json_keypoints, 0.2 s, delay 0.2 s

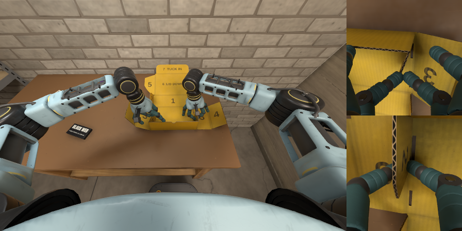R 476 -122 900, -5 -20 -98, -4 98 -20, 0, tips 19 -7 130, 19 9 133, -19 66 131, -19 -66 131. L 423 109 949, 1 -17 -98, -2 98 -17, 87, tips 19 37 131, 19 -66 131, -19 -9 129, -19 6 130. Base. Head 0 55. Camera 121 -1 1404, 57 0 -82, 0 -100 0
{"right": {"points": [481.6, -97.7, 1016.9, 476.5, -131.9, 901.5, 475.6, -112.3, 897.5], "thumb": [18.5, -6.7, 129.5], "index": [18.6, 9.4, 132.8], "middle": [-18.6, 66.1, 130.9], "ring": [-18.6, -66.4, 131.3]}, "left": {"points": [421.3, 130.4, 1067.1, 421.7, 162.1, 939.6, 423.8, 56.8, 958.2], "thumb": [18.6, 37.2, 130.7], "index": [18.6, -65.9, 131.2], "middle": [-18.6, -8.5, 128.8], "ring": [-18.6, 6.0, 129.6]}, "base": [0.0, 0.0, 0.000], "head": [-0.002, 0.963]}

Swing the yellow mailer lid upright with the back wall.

{"right": {"points": [484.4, -93.7, 1008.6, 477.2, -132.8, 894.9, 476.3, -113.4, 890.1], "thumb": [18.5, 6.8, 124.7], "index": [18.6, -2.1, 126.5], "middle": [-18.6, 65.2, 131.6], "ring": [-18.6, -66.3, 131.4]}, "left": {"points": [423.3, 129.8, 1062.4, 422.4, 161.7, 935.0, 424.6, 56.8, 953.3], "thumb": [18.6, 37.0, 130.6], "index": [18.6, -65.8, 131.3], "middle": [-18.6, 2.5, 129.2], "ring": [-18.6, 4.7, 129.0]}, "head": [-0.005, 0.962]}
